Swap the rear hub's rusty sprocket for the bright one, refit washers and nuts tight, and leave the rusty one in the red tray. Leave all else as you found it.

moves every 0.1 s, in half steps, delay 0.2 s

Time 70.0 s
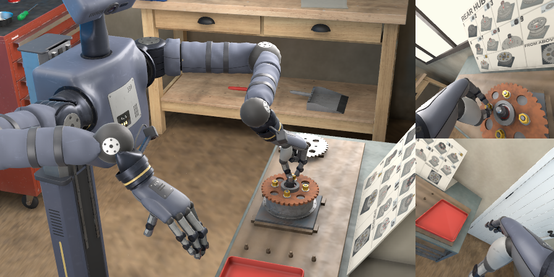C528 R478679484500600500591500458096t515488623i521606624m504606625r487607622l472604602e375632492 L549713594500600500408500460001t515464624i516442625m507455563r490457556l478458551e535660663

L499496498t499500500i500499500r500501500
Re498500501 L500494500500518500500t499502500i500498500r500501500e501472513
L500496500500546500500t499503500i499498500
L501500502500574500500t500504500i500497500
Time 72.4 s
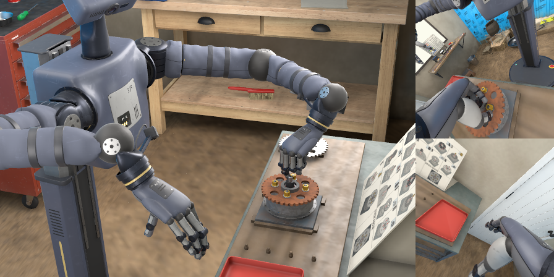C528 R478680484500600500591500458096t515488623i521606624m504606625r487607622l472604602e375632492 L548713593500600499591501541009t515471624i515436625m506456574r490459566l479461560e535667668

L501500502
hold
hold
hold
L501500502
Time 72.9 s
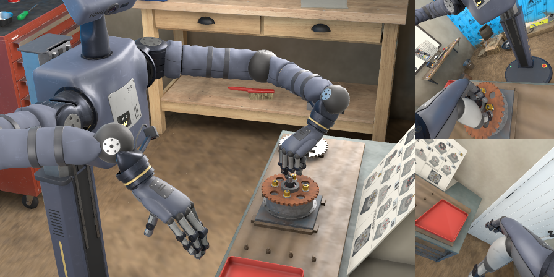C528 R478680484500600500591500458096t515488623i521606624m504606625r487607622l472604602e375632492 L549713594500600500592500540010t515471624i515436626m506456574r490459566l479461560e535667667

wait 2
L500502500t500497500i500504500
L500504500500498500500t500495500i501507500
L500504500t500495500
L501502502500494500500t500495500i501507500
L501500502500474500500t500498500i500502499e499498529
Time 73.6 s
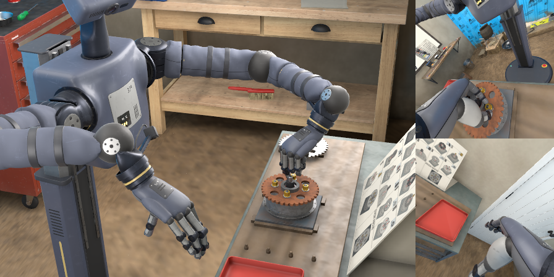C528 R478680484500600500591500458096t515488623i521606624m504606625r487607622l472604602e375632492 L549713594500600500591500541003t515467625i516441626m506456574r490459566l479461560e535667668

L500502500500450500500t500495498i501508497m500500499l500500499
L501502502499424498500t501490496i502513495m500500497r500500497l500500497
L501500502499408498500t502486495i503517494l501500497e488496590
L501500502498402501500m500500497r500500497
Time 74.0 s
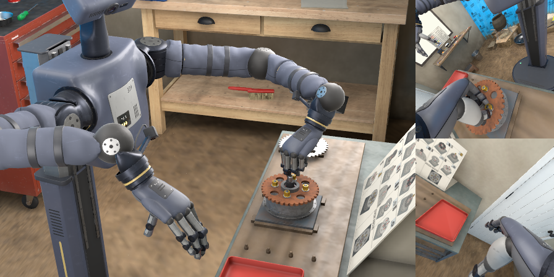C528 R478680484500600500591500458096t515488623i521606624m504606625r487607622l472604602e375632492 L549713593500600501572499570002t515466624i516442626m506456573r490459565l478461559e534668678

L501500502498402501500m500500497r500500497l501499497e484480574
L502500504498408501500m500500497
L502500504499416498500m500500497r500500497
L501500502499420498500t503487496i501515494m500500497r500500497l500500498
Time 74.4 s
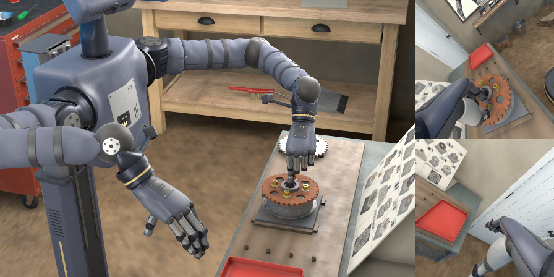C528 R478679484500600500591500458096t515488623i521606624m504606625r487607622l472604602e375632492 L549713594500600500508500600001t514465624i517443626m506456569r490459561l479460555e531664693

L501502502500422500500
L501502502500422500500t504487496m500500497r500499497l500500498
L501500502500416500500
L499500503500408500500
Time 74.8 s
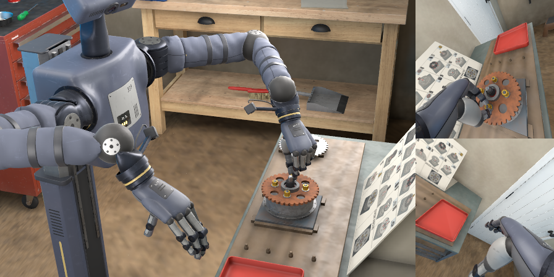C528 R478680484500600500591500458096t515488623i521606624m504606625r487607622l472604602e375632492 L549713594500600500452500588001t515465624i516443626m506456566r490459558l479460553e530661695

L499500503502402499500m500499498r499499499l500499499
L500500500502398499500
L499502498502396499500e518506403
L500500500502398499500
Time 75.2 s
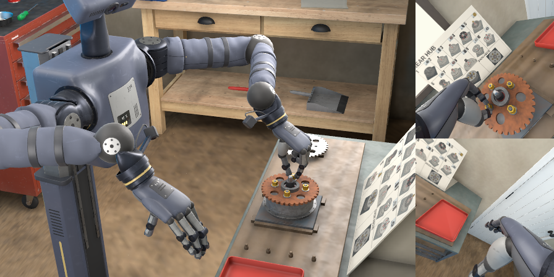C528 R478680484500600500591500458096t515488623i521606624m504606625r487607622l472604602e375632492 L549713594500600499403500525002t516465624i516443626m506455564r490458556l478459551e533663684

L498500501503410501500e507490408
L497500499503426501500e503468425
Re500496500 L497500499504452498500e500466448
R498500501 L498500501502478499500
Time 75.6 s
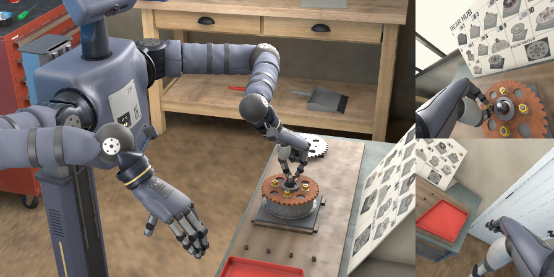C528 R478679484500600500591500458096t515488623i521606624m504606625r487607622l472604602e375632492 L549713594500600499405500469002t515465624i516443626m506455563r490458556l478459551e535661666

hold
hold
hold
hold
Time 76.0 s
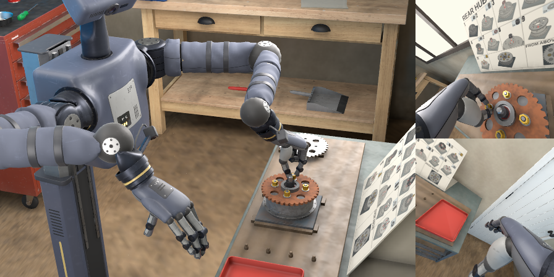C528 R478679484500600500591500458096t515488623i521606624m504606625r487607622l472604602e375632493 L549713594501600499409500460002t516465624i516443626m506455563r490458556l478459551e535659664

hold
L497500499
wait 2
L497498499t501490497i502511496e501490497
L497494499501506502500t500497499i500503499e499478498
L497494499500528500500t500501500i500499500e500472522
L500496500500554500500t500503500i500498500
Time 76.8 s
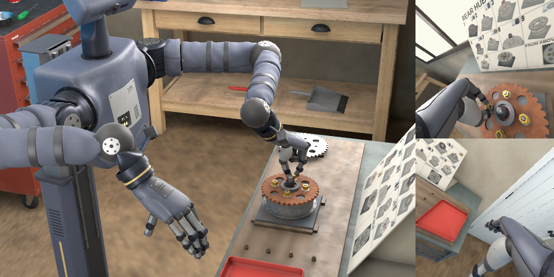C528 R478680484500600500591500458096t515488623i521606624m504606625r487607622l472604602e375632492 L549713594500600500408500461002t516465624i516442626m506455563r490458556l478459551e535657663

L500498500500582500500t500504500i500498499
L499500503500602500500t500505500i499497499
L499498503500610500500t500502500
L501498502498608501500
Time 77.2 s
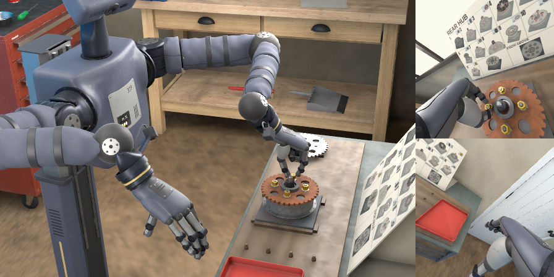C528 R478680484500600500591500458096t515488623i521606624m504606625r487607622l472604602e375632492 L548713593500600501400500507007t515468624i516439626m506455563r490458556l478459551e534655678

L500500500498600501500i500498500m500501503r500501502l500501502e481498578
R502500499 L501500502498592501500m500502504r501503503l501503503
L503498501498584501500m500503505r500501506l500501505
L503498501498578501500t500501500m500500506l500501503
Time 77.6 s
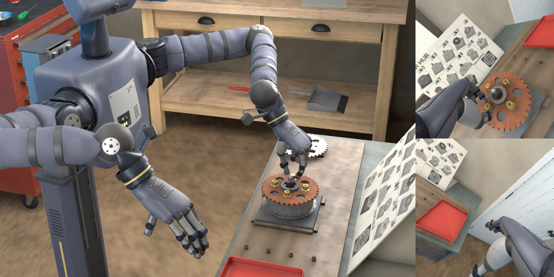C528 R478680484500600500591500458096t515488623i521606624m504606625r487607622l472604602e375632493 L548713594500600501440499580009t515470624i515436625m506456566r490459558l478460553e531655693

L503500501498574501500m500500505r500501503l501500503
L503500501498574501500m500499504r500500502l501500502
L502500499498578501500r500500502e506540482
R497500499 L498500496500580500500m500500502r500500502l500500502e510564461
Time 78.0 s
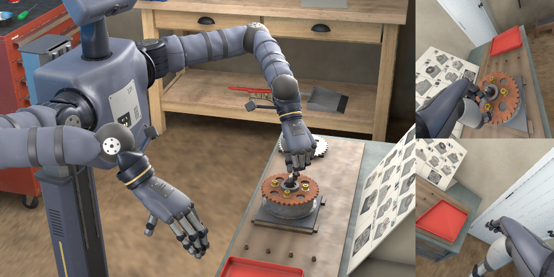C528 R478679484500600500591500458096t515488623i521606624m504606625r487607622l472604602e375632493 L549712594500600500493500600009t515471624i515436625m506457572r490460563l479461557e530657695

L499502498500590500500m500500502r500500502
L500502500500602500500
L500502500500600500500
L500500500502586499500
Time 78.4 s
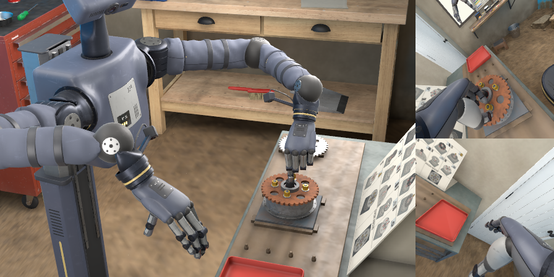C528 R478679484500600500591500458096t515488623i521606624m504606625r487607622l472604602e375632492 L549712594500600500557500582010t515471624i515436625m507457574r490460565l479461559e533667683

L500500500502566499500
L500498500502544499500e504488453
L501498502502524499500
hold
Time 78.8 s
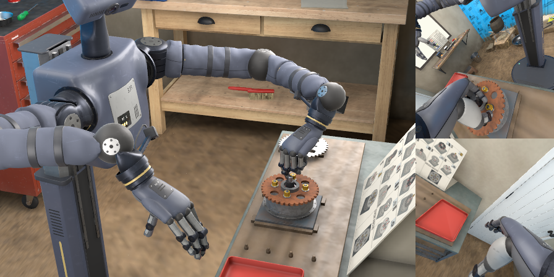C528 R478680484500600500591500458096t515488623i521606624m504606625r487607622l472604602e375632492 L548713593499600499589501547010t515471624i515435625m507457574r490460565l479461559e535667669

hold
hold
hold
hold
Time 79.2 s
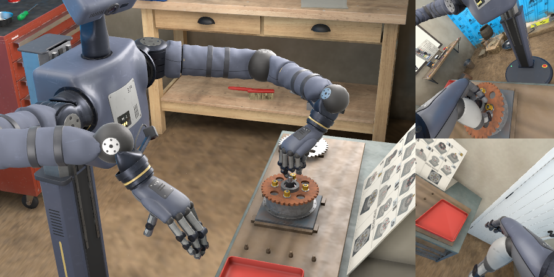C528 R478679484500600500591500458096t515488623i521606624m504606625r487607622l472604602e375632492 L548712594500600500591500541010t515471624i515435625m507457574r490460565l479461559e535667668

hold
L502500499
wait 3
L499504503t500496500i500504500
L499506503
Li500504500
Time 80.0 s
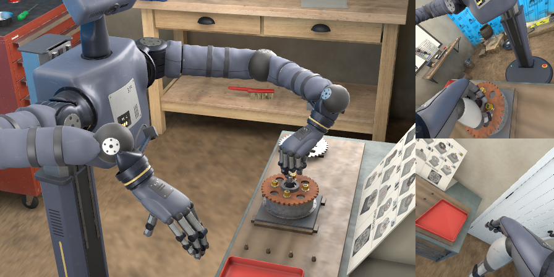C528 R478679484500600500591500458096t515488623i521606624m504606625r487607622l472604602e375632492 L549713594500600500591500541009t515470624i515436625m507457574r490460565l479461559e535667668

L500502500500494500500t499497500i500504500
L500502500500474500500t499497500i500504500e500496526
L500500500500450500500t500497500i500501500
L501498502499426498500i501503499
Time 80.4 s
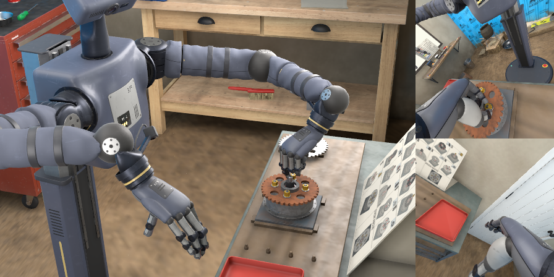C528 R478679484500600500591500458096t515488623i521606624m504606625r487607622l472604602e375632492 L549713594500600500590500544003t515466624i516440626m507457574r490460565l479461559e535667670

L501500502499408498500t502493498i502509497m500500498r500500499l500499499e488492590
L501500502498402501500t502488496i502514495m500500497r500500497l501500497
L500500500498402501500t502487495m500500497l501499497
L500500500498408501500t502487496i502515495m500500497r500500497
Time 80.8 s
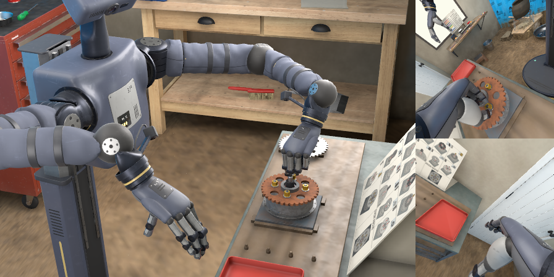C528 R478679484500600500591500458096t515488623i521606624m504606625r487607622l472604602e375632492 L549713594500600501542499591001t515465624i516441625m507457573r490460564l479461558e532665687

L500500500499416498500i502513496m500500497r500500497l501500498
R503500501 L501500502500420500500m500500497l500500498
L501500502498422501500m500500497r500500497l500500498
L501500502500422500500
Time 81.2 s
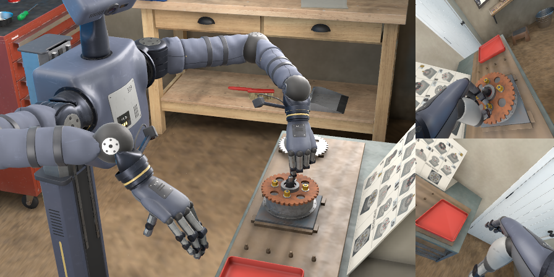C528 R478679484500600500591500458096t515488623i521606624m504606625r487607622l472604602e375632493 L549713594500600500479500598001t515465624i516442626m507457569r490460561l479460555e530661696

L500500500500416500500i502514495m500500497r500499497l500499498
L500500500500408500500
L500500500500402500500m500500497l500499498
L500500500500398500500
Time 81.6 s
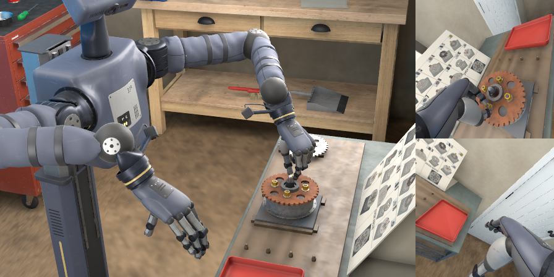C528 R478679484500600500591500458096t515488623i521606624m504606625r487607622l472604602e375632493 L549713594500600500425500567001t515465624i516442626m507456566r490459558l479459553e531661692

R497500499 L499500498502396499500m500499498r499499499l500499499
L501500497503398501500e512506401
R500500500 L499500498503408501500e507490408
L500500500502426499500t503486495m500499499r500498499e503464425
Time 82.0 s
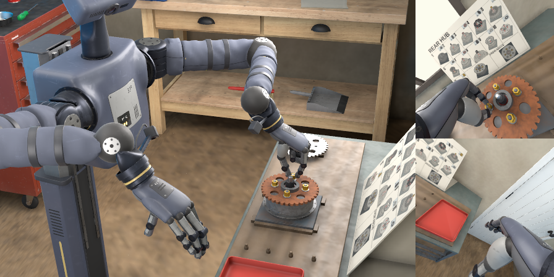C528 R478679484500600500591500458096t515488623i521606624m504606625r487607622l472604602e375632492 L549713594500600499400500506001t515465624i516442626m507456564r490459557l478459551e535663674

L500500500502452499500e501464452
L500500500501478502500
hold
hold
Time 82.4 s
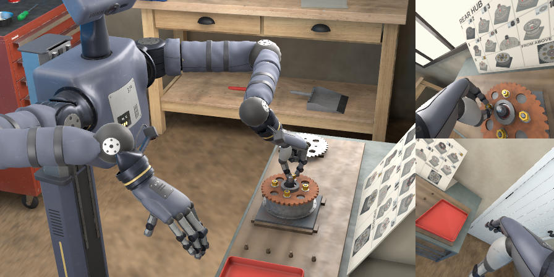C528 R478680484500600500591500458096t515488623i521606624m504606625r487607622l472604602e375632492 L549713594501600499408501461002t515465624i516442625m507455563r490457556l478458551e535658664

L500498500t502490497i502509497e499488498
L499494498502506499500t500497499i500503499e499474498
L499494498502528499500t500501500i500499500e500468520
L500496500500554500500t500502500i500498500
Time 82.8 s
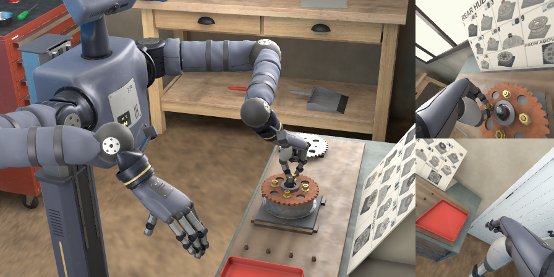C528 R478679484500600500591500458096t515488623i521606624m504606625r487607622l472604602e375632493 L549713594500600500408500461003t515466624i516442626m507455563r490457556l478458551e535655663

L501498502499582503500t500504500i500497500
L501500502499602503500t500504500i500496500
L499500503500610500500i499497500
L499500503499608498500m500502504r500502504l501502502
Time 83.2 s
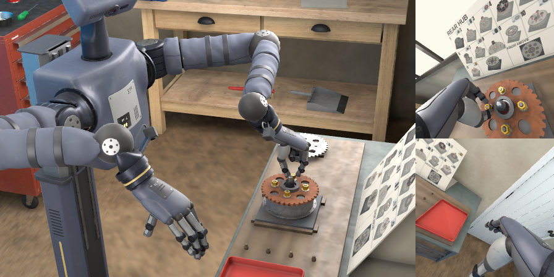C528 R478679484500600500591500458096t515488623i521606624m504606625r487607622l472604602e375632493 L549713593499600500400499507007t515468624i516439626m507455563r490457556l478458551e534653678

L501498502497598499500m500501504r500501503l500501503e481498573
L501500502498590501500m500501507r500502507l501502506
L500500500499584503500m500500504r500500504
L501500502499578503500r500500504l500500503
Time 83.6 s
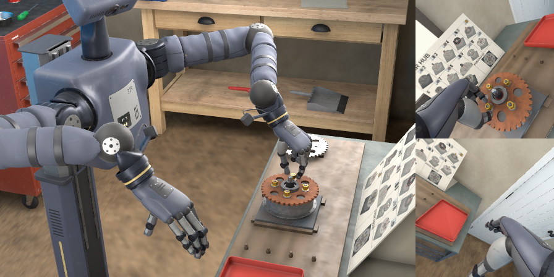C528 R478679484500600500591500458096t515488623i521606624m504606625r487607622l472604602e375633493 L549713594501600501433500574009t515470624i515436626m507456566r490458559l478460554e531653693

L503500501498574501500m499500502r500500502l500500502
L503500501498574501500r500500502l500500502
Re499500498 L501498497498578501500m500500502e508542479
L498500496500580500500m500500502r500501501e509562466
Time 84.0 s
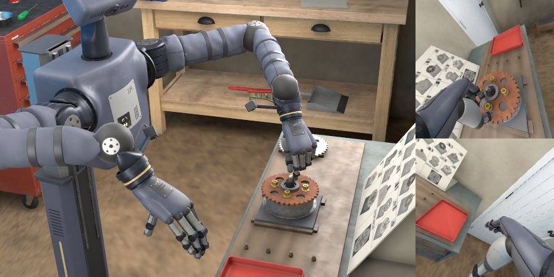C528 R478679484500600500591500458096t515488623i521606624m504606625r487607622l472604602e375633493 L549713594500600501485499599009t515471624i515436626m506456570r490459564l478460558e530656695

L499502498500588500500m500500502r500501501
L501502502500600500500m500500502
L500502500500600500500m500500502r500500501
L499502498500588500500
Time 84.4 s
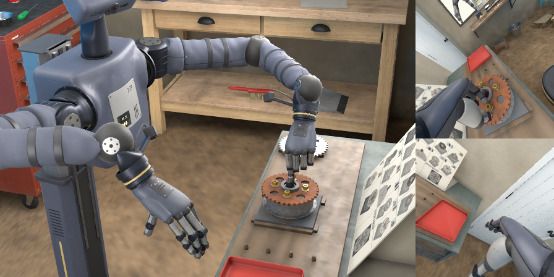C528 R478679484500600500591500458096t515488623i521606624m504606625r487607622l472604602e375632492 L549712594500600500556500583009t515471624i515436626m506457573r490460565l478461559e533666684

L500500500502568499500
L500500500502546499500
L501500502502526499500
hold
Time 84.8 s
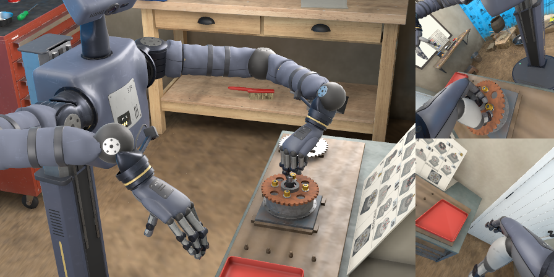C528 R478680484500600500591500458096t515488623i521606624m504606625r487607622l472604602e375632492 L549713593499600499590501544009t515471624i515436626m506457574r490460566l478461559e535667669

hold
L500498500
hold
hold
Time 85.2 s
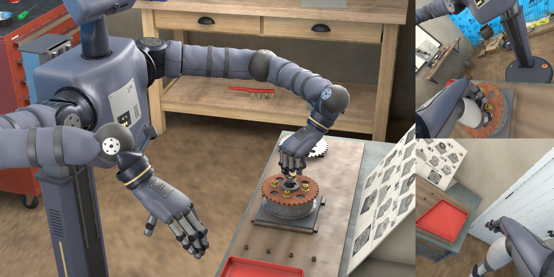C528 R478679484500600500591500458096t515488623i521606624m504606625r487607622l472604602e375632492 L549713594500600500591500540009t515471624i515436626m506457574r490460566l478461559e535667668

L500504500t500496500i501506500
L500506500t500495500
L500506500i501507500
L500502500499494498500t500496500i500502499
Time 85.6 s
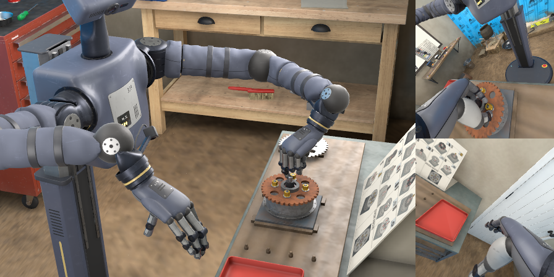C528 R478679484500600500591500458096t515488623i521606624m504606625r487607622l472604602e375632492 L549713594500600500591500541006t515469624i515439626m506457574r490460566l478461559e535667668

L500500500499474498500t500499500i500504499
L501500502500450500500t501494498i501508497m500500499r500500499
L501502502500426500500t501489496i502514495m500500497r500500497l500500497e493500575
L501502502500408500500t502486495i503516494l501500497
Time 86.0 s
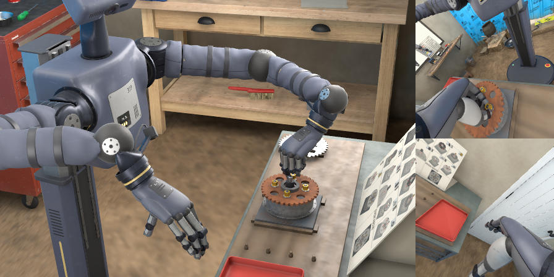C528 R478680484500600500591500458096t515488623i521606624m504606625r487607622l472604602e375632492 L549713593501600500585499552003t515467625i516441626m506457574r490460566l478461559e534668673

L501500502498400501500m500500497r500500497e485488587
L501500502498402501500m500500497r500500497l501499498
L501500502498410501500m500500497l501500498
L499500503497416499500m500500497r500500497l500500498
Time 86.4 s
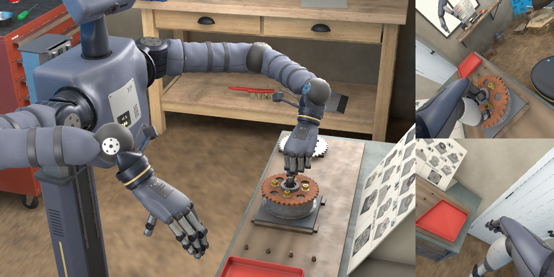C528 R478679484500600500591500458096t515488623i521606624m504606625r487607622l472604602e375632492 L549713593500600501533499594001t515465624i516442625m507456571r490460563l479461556e531665690

L499500503499420498500m500500497r500500497l500500498
L499500503500420500500
R501500502 L499500503500418500500m500500497r500499497l500499498
L498500501500412500500
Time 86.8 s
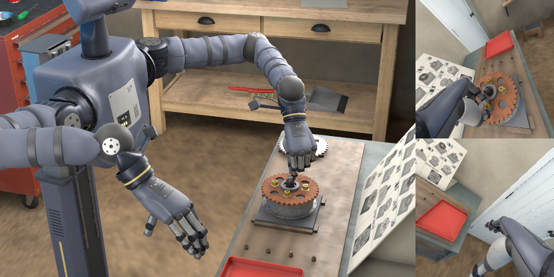C528 R478680484500600500591500458096t515488623i521606624m504606625r487607622l472604602e375632492 L549713594500600500465500593001t514465624i517442626m507456567r490460559l479460553e530662696

L500500500502406499500
L500500500502402499500m500499498r499499499l500499499
R497498499 L499500498502400499500
L499500498502398499500e517504406
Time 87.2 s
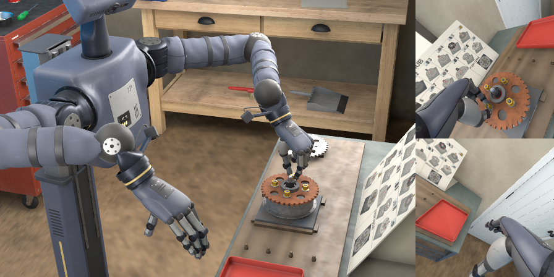C528 R478680485500600500591500458096t515488623i521606624m504606625r487607622l472604602e375632492 L549713594500600499413500550001t515465624i517442625m507456564r490459557l478459552e532663688

R500500500 L499500498502398499500t503487496i502514495r500498499
L499500498502410499500e506492413
L497500499503428501500e503466425
L499500498503454501500e501466452
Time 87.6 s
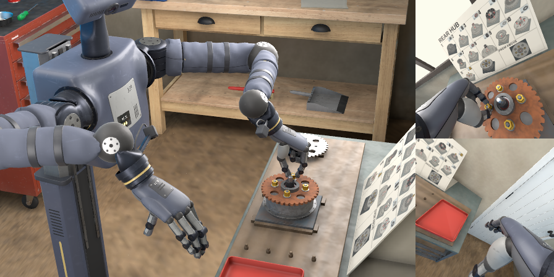C528 R478679485500600500591500458096t515488623i521606624m504606625r487607622l472604602e375632492 L549713594500600499401500487002t514465624i517443625m507455563r490457556l478458551e535664669

hold
L500500500502496499500
hold
Lt504488496i501512495
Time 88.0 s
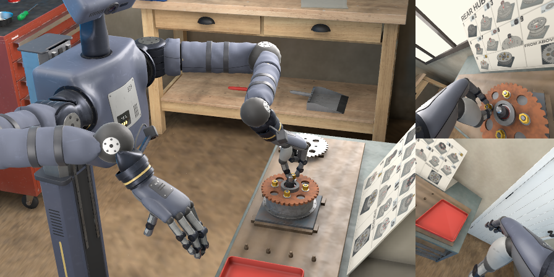C528 R478679485500600500591500458096t515488623i521606624m504606625r487607622l472604602e375632492 L549713594501600499408500460002t514466624i517443626m507455563r490457556l478458551e535660664

L499498498t501494498i500506498e500490496
L499494498t499500500i500499500e501484497
L500494500501520502500t499502500i501498500e500474511
L500496500501546502500t500503500i501497500
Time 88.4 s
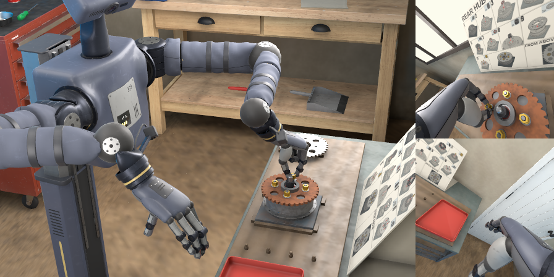C528 R478680485500600500591500458096t515488623i521606624m504606625r487607622l472604602e375632492 L549713594501600500408501460002t515466624i516442625m507455563r490457556l478458551e535658663

L499500503500574500500t500504500i500497500
L500500504500596500500t500503500
L500498504500608500500t500501500
L501500502498612501500i499498500m500501503r500502502l500501502
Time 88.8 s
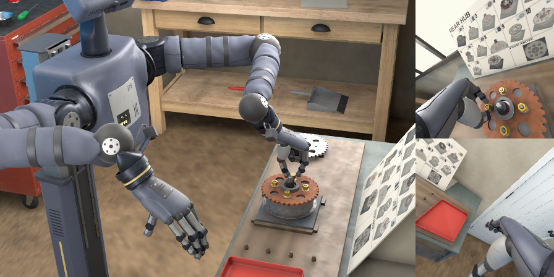C528 R478680484500600500591500458096t515488623i521606624m504606625r487607622l472604602e375632492 L549713594500600501401500510009t514470624i516438626m507455563r490457556l478458551e535655676

L500500500498604501500t501500500m500503504r500501503l501502503
Re501500502 L500498500498594501500m500501507r500502507l501503504e484496559
L500498500498588501500m500500504r500500505l501501505
L502498499498582501500m500500503r500501503
